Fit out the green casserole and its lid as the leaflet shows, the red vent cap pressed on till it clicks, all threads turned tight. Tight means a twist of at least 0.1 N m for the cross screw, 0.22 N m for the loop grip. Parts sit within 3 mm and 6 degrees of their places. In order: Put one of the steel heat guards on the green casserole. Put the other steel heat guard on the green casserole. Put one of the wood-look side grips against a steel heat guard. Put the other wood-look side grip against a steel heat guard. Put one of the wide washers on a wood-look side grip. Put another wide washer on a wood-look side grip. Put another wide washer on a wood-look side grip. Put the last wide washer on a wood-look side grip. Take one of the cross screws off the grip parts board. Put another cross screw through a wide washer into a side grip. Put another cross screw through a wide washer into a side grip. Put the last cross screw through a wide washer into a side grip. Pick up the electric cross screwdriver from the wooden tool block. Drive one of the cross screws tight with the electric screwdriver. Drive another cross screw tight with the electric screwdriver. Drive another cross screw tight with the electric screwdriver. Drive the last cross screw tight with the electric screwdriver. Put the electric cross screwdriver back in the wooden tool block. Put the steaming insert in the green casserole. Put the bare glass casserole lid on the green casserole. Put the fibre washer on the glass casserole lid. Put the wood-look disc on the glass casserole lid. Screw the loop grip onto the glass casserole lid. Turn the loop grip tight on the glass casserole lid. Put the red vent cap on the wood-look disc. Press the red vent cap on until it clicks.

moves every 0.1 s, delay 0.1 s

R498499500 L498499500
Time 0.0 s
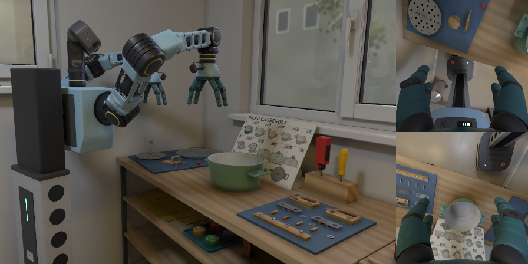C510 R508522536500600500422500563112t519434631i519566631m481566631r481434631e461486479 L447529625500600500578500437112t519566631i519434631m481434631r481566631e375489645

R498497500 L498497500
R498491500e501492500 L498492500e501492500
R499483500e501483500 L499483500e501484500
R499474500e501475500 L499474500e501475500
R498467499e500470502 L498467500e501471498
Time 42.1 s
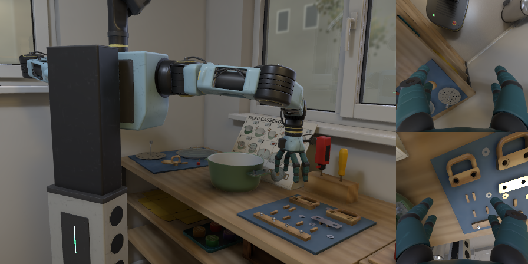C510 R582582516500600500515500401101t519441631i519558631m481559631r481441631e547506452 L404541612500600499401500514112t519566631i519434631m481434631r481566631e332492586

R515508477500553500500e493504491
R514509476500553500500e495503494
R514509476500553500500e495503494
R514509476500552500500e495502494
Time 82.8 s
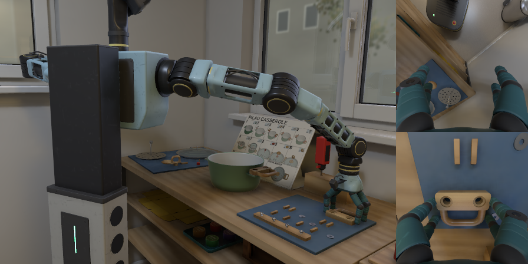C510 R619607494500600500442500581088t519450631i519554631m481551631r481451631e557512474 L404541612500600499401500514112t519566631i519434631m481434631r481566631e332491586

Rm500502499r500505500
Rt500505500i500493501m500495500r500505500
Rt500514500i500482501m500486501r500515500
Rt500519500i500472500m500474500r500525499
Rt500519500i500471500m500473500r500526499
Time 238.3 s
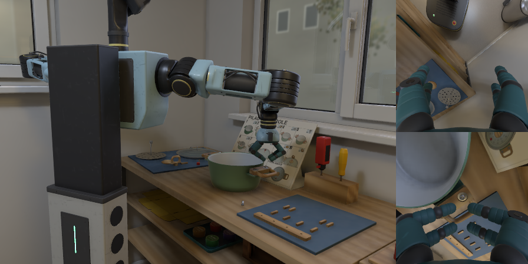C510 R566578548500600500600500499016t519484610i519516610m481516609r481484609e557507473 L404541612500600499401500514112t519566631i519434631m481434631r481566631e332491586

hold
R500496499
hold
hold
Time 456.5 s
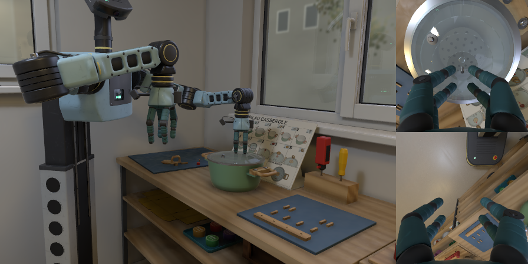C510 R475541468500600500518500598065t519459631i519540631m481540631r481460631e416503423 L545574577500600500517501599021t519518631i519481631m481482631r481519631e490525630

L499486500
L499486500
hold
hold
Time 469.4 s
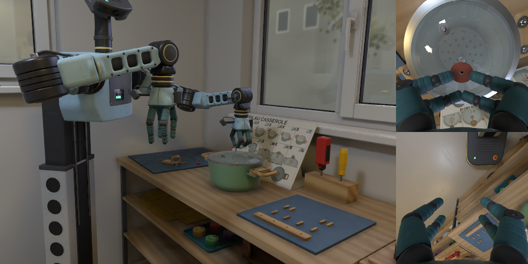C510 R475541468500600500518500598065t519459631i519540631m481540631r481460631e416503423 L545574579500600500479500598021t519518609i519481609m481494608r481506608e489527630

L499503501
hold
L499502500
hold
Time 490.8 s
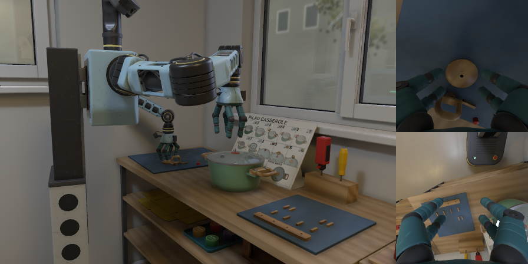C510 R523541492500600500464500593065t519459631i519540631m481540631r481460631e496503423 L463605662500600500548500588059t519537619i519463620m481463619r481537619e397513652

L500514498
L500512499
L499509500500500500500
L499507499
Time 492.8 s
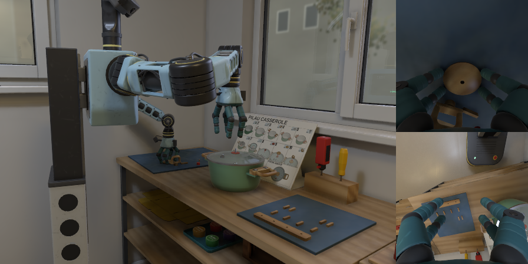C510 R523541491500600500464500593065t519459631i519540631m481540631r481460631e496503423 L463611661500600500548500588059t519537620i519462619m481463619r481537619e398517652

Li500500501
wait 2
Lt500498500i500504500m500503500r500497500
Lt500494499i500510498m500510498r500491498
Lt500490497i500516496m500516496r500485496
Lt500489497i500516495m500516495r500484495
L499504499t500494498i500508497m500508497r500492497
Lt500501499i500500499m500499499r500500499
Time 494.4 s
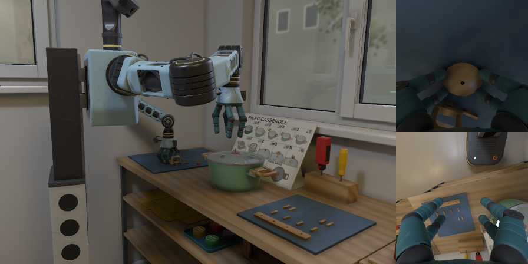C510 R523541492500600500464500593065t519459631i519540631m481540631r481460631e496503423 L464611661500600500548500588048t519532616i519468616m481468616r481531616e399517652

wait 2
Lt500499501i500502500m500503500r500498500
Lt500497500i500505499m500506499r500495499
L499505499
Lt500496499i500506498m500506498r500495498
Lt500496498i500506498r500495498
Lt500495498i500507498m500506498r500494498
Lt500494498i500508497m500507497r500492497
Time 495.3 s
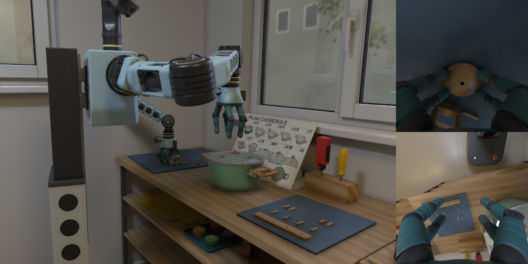C510 R523541492500600500464500593065t519459631i519540631m481540631r481460631e496503423 L464612661500600500548500588045t519530614i519470614m481471614r481530614e399517652

Lt500494498i500509497m500508497r500491497
Lt500493497i500510496m500509496r500490496
hold
L499503499i500512496m500510496r500489496
L499496499
L499485499
L502464495500502500500
L508445490500505500500
L522441474500508500500
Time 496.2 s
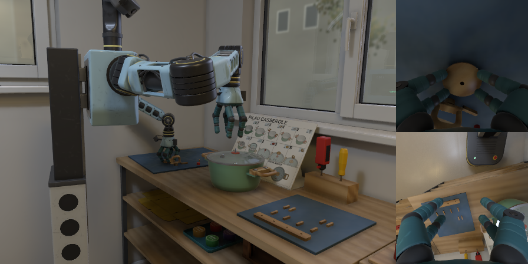C510 R523541492500600500464500593065t519459631i519540631m481540631r481460631e496503423 L464606661500600500548500588045t519530614i519470615m481471614r481530614e397513653

L536448458500510500500
L549460445499510500500
L556469439499510500500
L559474435499510500500
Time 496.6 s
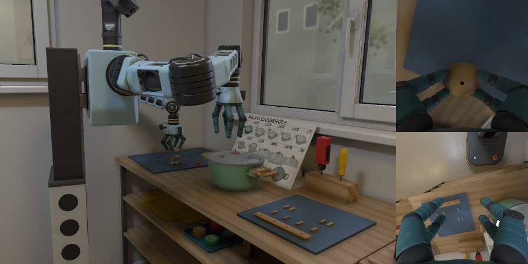C510 R523541492500600500464500593065t519459631i519540631m481540631r481460631e496503423 L475590648500600500557500582044t519530614i519470615m481471614r481530614e403517653

L560475434500510500500
L559476434500510500500
L559476434500510500500
L559476434500510500500
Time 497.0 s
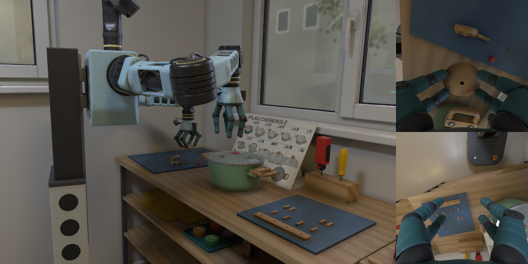C510 R523541492500600500464500593065t519459631i519540631m481540631r481460631e496503423 L494582627500600500566500576044t519530614i519470615m481471614r481530614e424528648

L559476434500510500500
L559477434501510499500
L558478434500510499500
L558480433500511499500
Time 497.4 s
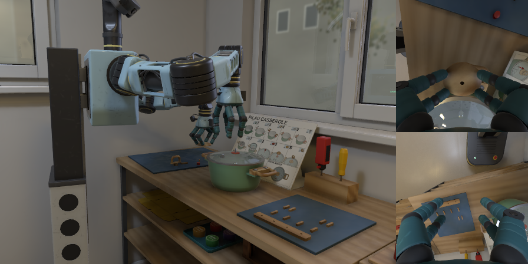C510 R523541492500600500464500593065t519459631i519540631m481540631r481460631e496503423 L513575606499600500574501568044t519530614i519470615m481471614r481530614e448531635

L559482433500511499500
L559487433500510499500
L558492435500510498500
L549497444500508498500
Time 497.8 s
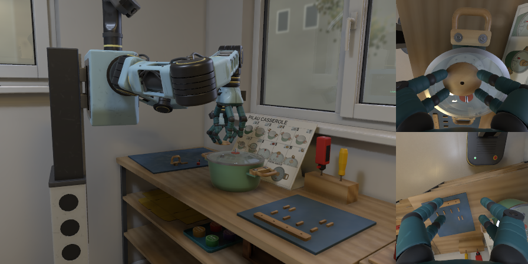C510 R523541492500600500464500593065t519459631i519540631m481540631r481460631e496503423 L533570584498600500581502559044t519530614i519470615m481471614r481530614e468525615

L539500456500507498500
L523501474
L511500488
hold
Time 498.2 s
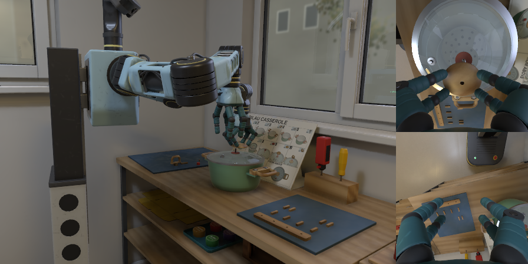C510 R523541491500600500464500593065t519459631i519540631m481540631r481460631e496503423 L545569570498600500585501553044t519530614i519470615m481471614r481530614e475519600

L500500501
hold
L499500501500500499500
hold
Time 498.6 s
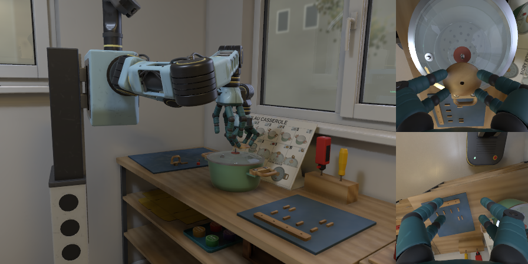C510 R523541492500600500464500593065t519459631i519540631m481540631r481460631e496503422 L545570570499600500585500553044t519530614i519470615m481471614r481530614e475519600

hold
hold
hold
hold
L494501507
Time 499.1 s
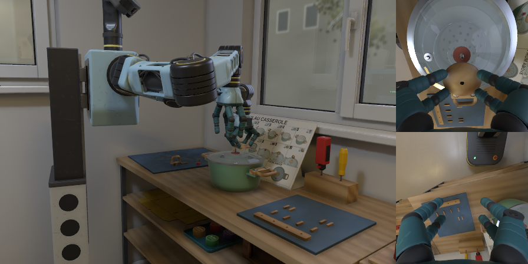C510 R523541492500600500464500593065t519459631i519540631m481540631r481460631e496503422 L545570570500600500585500552044t519530614i519470615m481471614r481530614e475519600

L490502513
L486504520
L485504522
L487505518
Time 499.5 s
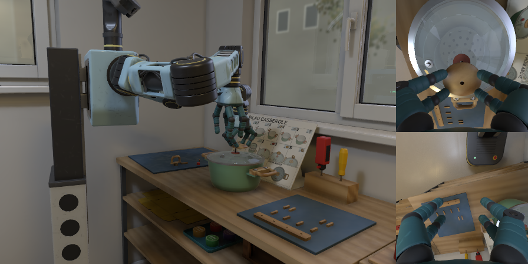C510 R523541492500600500464500593065t519459631i519540631m481540631r481460631e496503422 L542571575500600500585500552044t519530614i519470615m481471614r481530614e473522607

L491506512
hold
hold
Lt500493498i500512494m500511496
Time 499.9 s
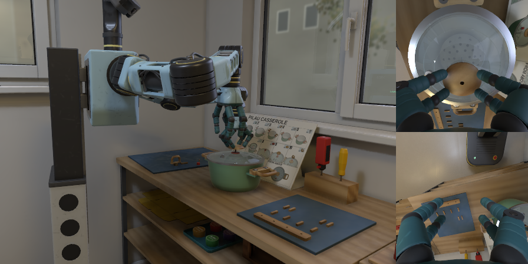C510 R523541492500600500464500593065t519459631i519540631m481540631r481460631e496503422 L541572578500600500585500552044t519530614i519470615m481471614r481530614e471523610

hold
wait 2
L498499501
L498499502
hold
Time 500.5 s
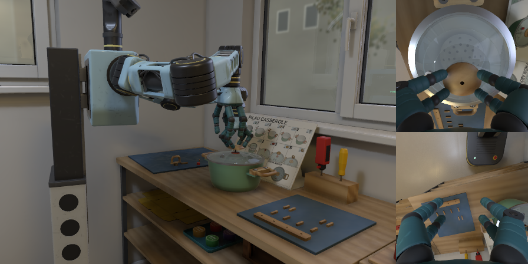C510 R523541492500600500464500593065t519459631i519540631m481540631r481460631e496503422 L541572578500600500585500552044t519530614i519470614m481471614r481530615e471523610

hold
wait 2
L498500500
L498501500
L498502500
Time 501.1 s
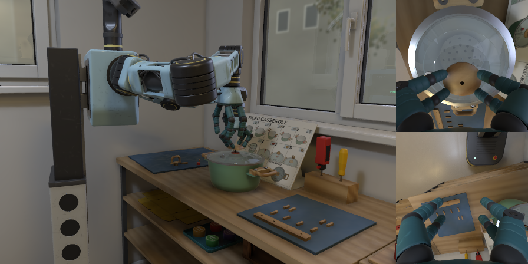C510 R523541492500600500464500593065t519459631i519540631m481540631r481460631e496503422 L540573578500600500585500552044t519530614i519470614m481471614r481530615e471524610

hold
L498501501
L498501501
L498502501
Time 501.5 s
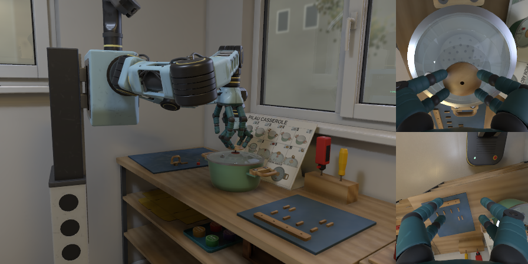C510 R523541492500600500464500593065t519459631i519540631m481540631r481460631e496503422 L540573578500600500585500552044t519530614i519470614m481471614r481530615e471524610

L498502500
L498503500
L498504500
L498505501
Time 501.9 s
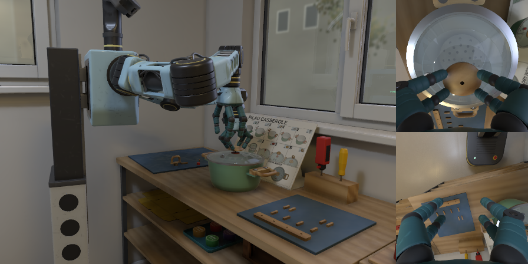C510 R523541492500600500464500593065t519459631i519540631m481540631r481460631e496503422 L540574578500600500585500552044t519530614i519470614m481471614r481530615e471524610

L498506501
L499507501
L499507501
L499506500
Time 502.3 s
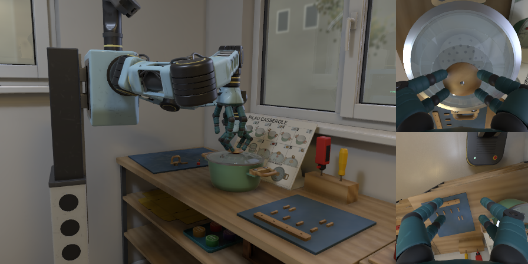C510 R523541492500600500464500593065t519459631i519540631m481540631r481460631e496503422 L540577578500600500585500552044t519530614i519470614m481471614r481530615e470525610

L498504500
hold
L499499501
L499499501
hold
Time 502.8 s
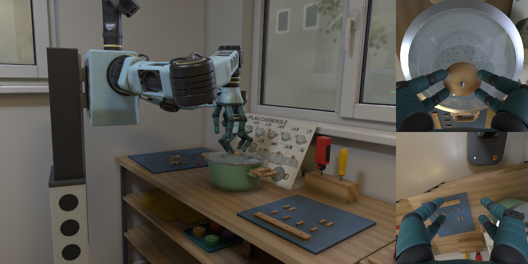C510 R523541492500600500464500593065t519459631i519540631m481540631r481460631e496503422 L540577578500600500585500552044t519530614i519470614m481471614r481530615e470525609

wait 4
L498499500t500494499m500510497
Lt500497499i500506498m500505498r500495498
Lt500501500i500499500m500499500r500501500
Lt500504503i500496503m500496503r500504503
Lt500505504i500495504m500495504r500505504
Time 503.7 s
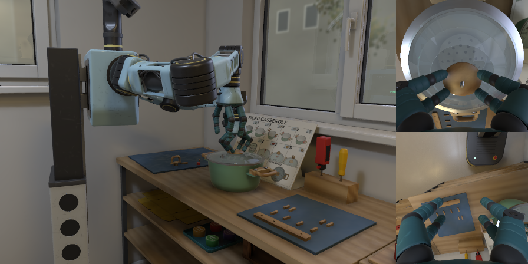C510 R523541492500600500464500593065t519459631i519540631m481540631r481460631e496503422 L540577578500600500585500552045t519531615i519470614m481471614r481530615e470525610

hold
hold
Li500499501m500499501
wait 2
L498492501
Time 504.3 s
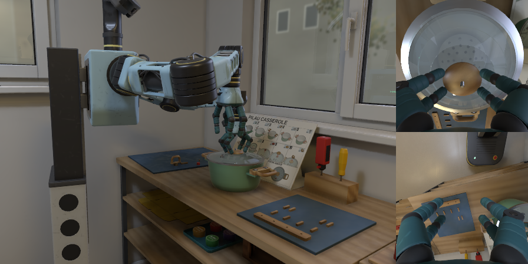C510 R523541492500600500464500593065t519459631i519540631m481540631r481460631e496503422 L540577578500600500585500552055t519536618i519465618m481466618r481535619e470525610

L498485501
L499477501m500499500
L499475500
L499480500i500499500
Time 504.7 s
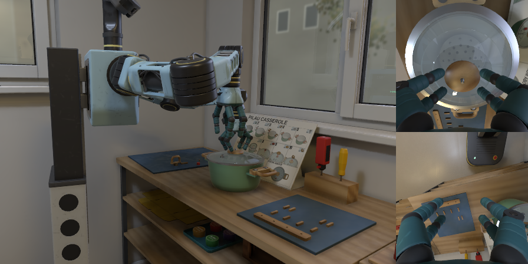C510 R523541492500600500464500593065t519459631i519540631m481540631r481460631e496503422 L540573578500600500585500553055t519536618i519465618m481465618r481535619e471523610

hold
Lm500499500
Lr500501500
L498499501
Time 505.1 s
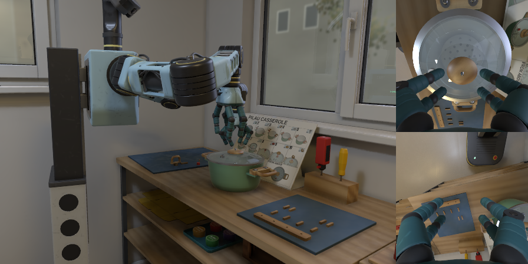C510 R523541492500600500464500593065t519459631i519540631m481540631r481460631e496503422 L540569578500600500585500552055t519536618i519464618m481465618r481535619e471522610

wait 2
Lt500502501i500498501m500498501r500502501
Lt500509507i500491507m500491507r500509507
Lt500519512i500481512m500480512r500519512
Lt500523511i500476511m500476512r500524511
Lt500519506i500479507m500478507r500521507
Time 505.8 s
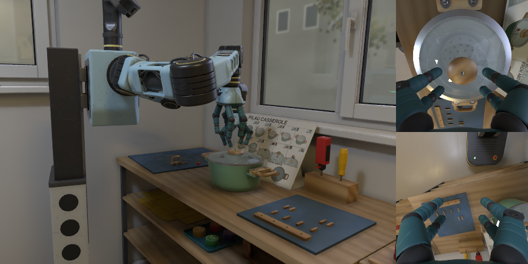C510 R523541492500600500464500593065t519459631i519540631m481540631r481460631e496503422 L540569578500600500585500552080t519549628i519453627m481452626r481548627e471522611

Lt500510502m500487503r500514502
Lt500506500i500493500m500493500
Li500496500m500497500r500503500
Li500498500
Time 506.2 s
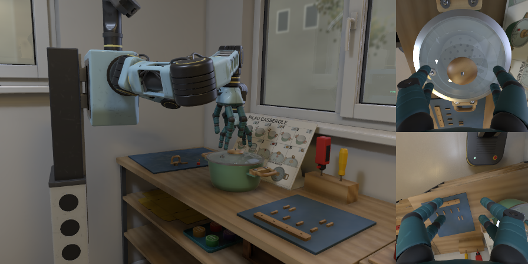C510 R523541492500600500464500593065t519459631i519540631m481540631r481460631e496503422 L540569578500600500585500552112t519565631i519435631m481435631r481565631e471522611

L497494502500497500500t500488500i500513500m500512500r500487500
L494483505500491500500i500513500r500487500
L483478516500482500500t500488500i500512500m500512500r500488500
L467482533500473500500t500489500i500511500m500511500r500489500e477503540
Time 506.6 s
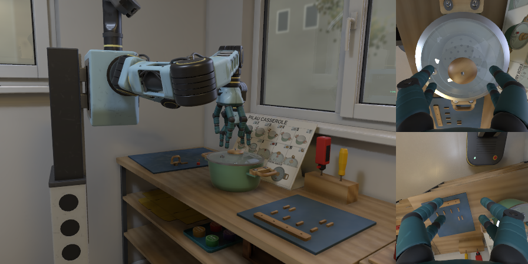C510 R523541491500600500464500593065t519459631i519540631m481540631r481460631e496503422 L539565579500600500581500559092t519553631i519446631m481445631r481554631e470521613

L452494549500467500500t500488500i500512500m500511500r500489500e462506557
L442504559500463500500t500489500i500512500m500511500r500489500e449504565
L438512562499461501500t500489500i500511500m500511500r500489500e441505561
L437516562499460501500t500489500i500511500m500511500r500489500
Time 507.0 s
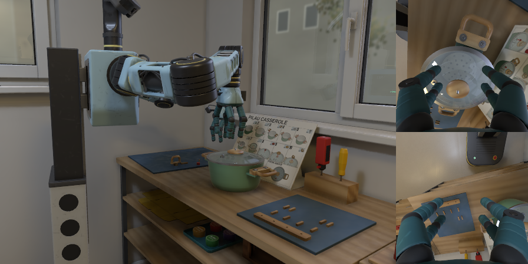C510 R523541492500600500464500593065t519459631i519540631m481540631r481460631e496503422 L523565596502600500553499585067t519541631i519458631m481457631r481543631e456523632

L437521561499460502500t500488500i500512500m500511500r500489500
L438524560500460502500t500490500i500512500m500511500r500489500
L438526560500460502500t500495500i500505500m500506500r500495500
L439527560500459501500t500497500i500505500m500505500r500495500
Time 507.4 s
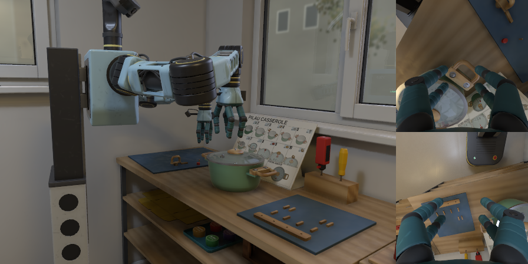C510 R523541492500600500464500593065t519459631i519540631m481540631r481460631e496503422 L504572615501600500511500599043t519529631i519470631m481468631r481531631e434525646

L439528560500459501500t500498499i500503499m500503499r500497499
L440529559500460501500t500494498i500509498m500508498r500492498
L441529558500461501500t500498499i500503499m500504499r500496499
L442529557500461501500t500501500i500500501m500501500r500499500
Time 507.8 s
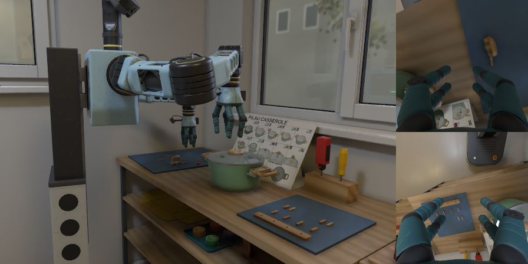C510 R523541492500600500464500593065t519459631i519540631m481540631r481460631e496503422 L486581635501600500467500594033t519524630i519475630m481474630r481526630e411520652

L450530549500464501500t500503501i500497501m500499501
L465532534500470500500
L480528518500479500500i500499500
L491519508
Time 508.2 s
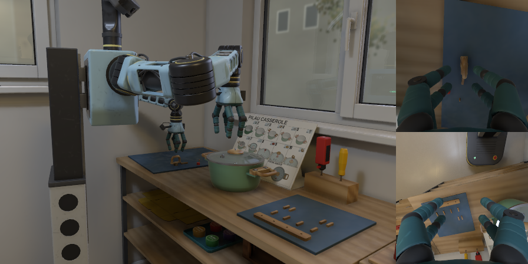C510 R523541492500600500464500593065t519459631i519540631m481540631r481460631e496503422 L473591648500600500436501577038t519527631i519473631m481473631r481527631e400513653

hold
hold
hold
hold
hold
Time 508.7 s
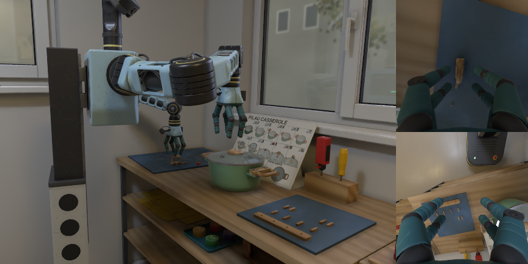C510 R523541492500600500464500593065t519459631i519540631m481540631r481460631e496503423 L472594649500600500433500574038t519527631i519473631m481473631r481527631e400514653

L500499499
L501499498
hold
hold
hold
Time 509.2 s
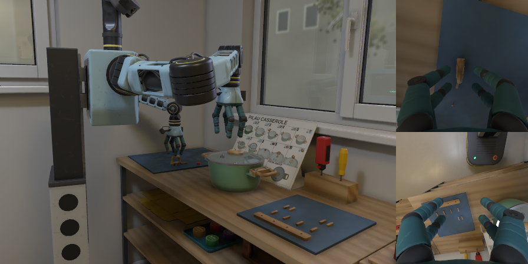C510 R523541492500600500464500593065t519459631i519540631m481540631r481460631e496503423 L473593648500600500433500574038t519527631i519473631m481473631r481527631e400514653

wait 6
L501508499500502500500
L502517499500504500500
L503526498500506500500
L502529498501507500500
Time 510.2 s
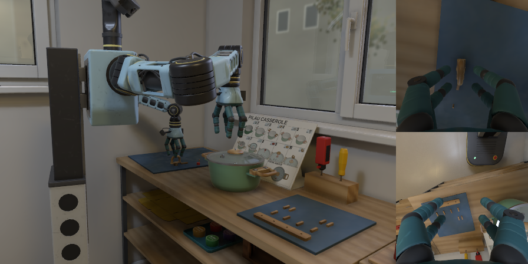C510 R523541492500600500464500593065t519459631i519540631m481540631r481460631e496503423 L473598648500600500435500576038t519527631i519473631m481473631r481527631e401516653

L501527499
L500522499
L499513499
hold
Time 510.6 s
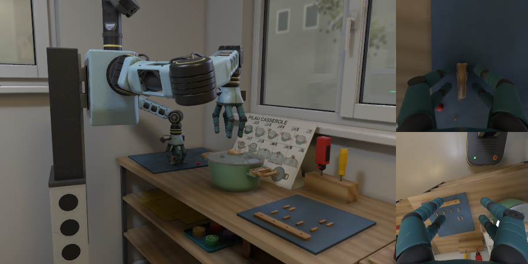C510 R523541492500600500464500593065t519459631i519540631m481540631r481460631e496503423 L474606648500600500439500579038t519527631i519473631m481473631r481527631e403520652

hold
Lt500495500i500505500m500505500r500496500
hold
Lt500495500i500505500m500505500r500496500
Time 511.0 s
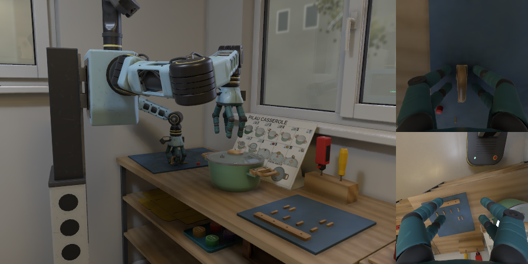C510 R523541492500600500464500593065t519459631i519540631m481540631r481460631e496503423 L474606648500600500439500579032t519524631i519475631m481476631r481525631e403521652

Lt500495500i500505500m500505500r500496500
Lt500495500i500505500m500505500r500496500
Lt500495500i500505500m500505500r500496500
Lt500495500i500505500m500505500r500496500
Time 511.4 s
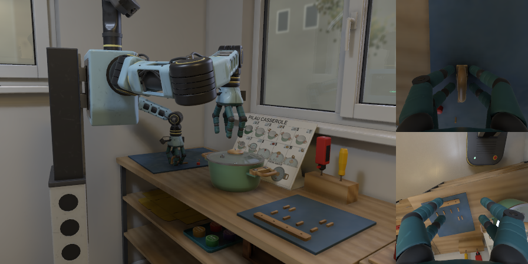C510 R523541492500600500464500593065t519459631i519540631m481540631r481460631e496503423 L474606648500600500439500579021t519518631i519481631m481481631r481521631e403521652

Lt500495500i500505500m500505500r500496500
Lt500495500i500505500m500505500r500496500
Lt500501500i500500499m500502500r500496501
Lt500496498i500507497m500506497r500495498
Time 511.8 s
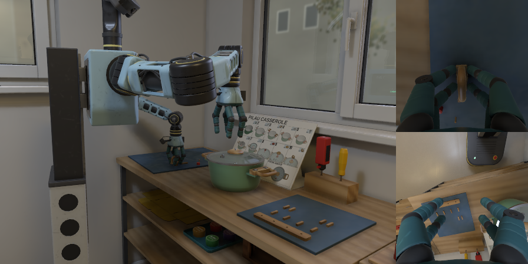C510 R523541492500600500464500593065t519459631i519540631m481540631r481460631e496503423 L474606648500600500439500579017t519516632i519483632m481484632r481518631e403521652

Lt500488495i500519492m500518492r500483493
Lt500480491i500530485m500529485r500473486
Lt500479490i500531483m500530483r500471484
hold
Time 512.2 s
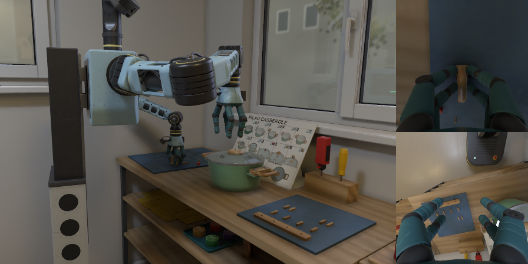C510 R523541492500600500464500593065t519459631i519540631m481540631r481460631e496503423 L474606648500600500439500579014t519515631i519485631m481486631r481516630e403521652

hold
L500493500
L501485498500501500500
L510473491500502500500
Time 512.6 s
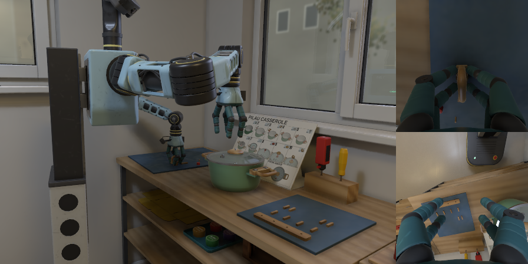C510 R523541492500600500464500593065t519459631i519540631m481540631r481460631e496503423 L474604648500600501439500579014t519514630i519485631m481486631r481516630e403520652

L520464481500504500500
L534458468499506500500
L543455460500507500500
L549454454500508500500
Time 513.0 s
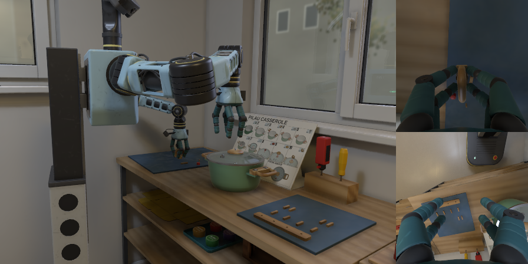C510 R523541492500600500464500593065t519459631i519540631m481540631r481460631e496503423 L483592640500600500443500582014t519514630i519485631m481486631r481516630e409522652

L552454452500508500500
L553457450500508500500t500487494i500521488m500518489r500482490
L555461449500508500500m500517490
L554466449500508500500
